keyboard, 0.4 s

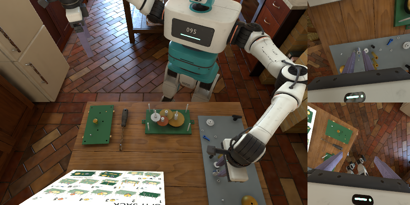R -303 455 625, 0 100 0, -30 0 95, 128. L 245 709 150, 0 100 0, 4 0 100, 29. Base. Camera 812, -3 83 56, 100 3 0

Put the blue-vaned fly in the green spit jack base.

L> f24
